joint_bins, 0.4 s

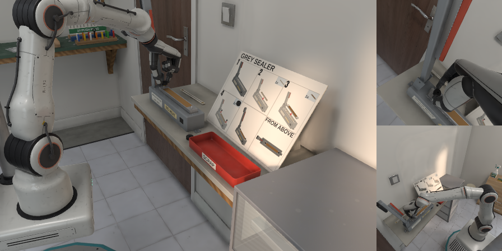R joints -46 11 96 -29 44 18, 528 451 116, 0 2 -100, 89 45 1, 11, tips 21 42 176, 22 86 178, 10 63 93, -14 59 84, -30 57 76. Torso joints 349. Base. Camera 255 -848 592, 25 85 -47, 96 -28 0

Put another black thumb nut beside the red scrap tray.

143 114 137 136 132 113 0 128 128 128 128 129 128 128 128 129 128 127 129 128 128 128 128 128 128 128
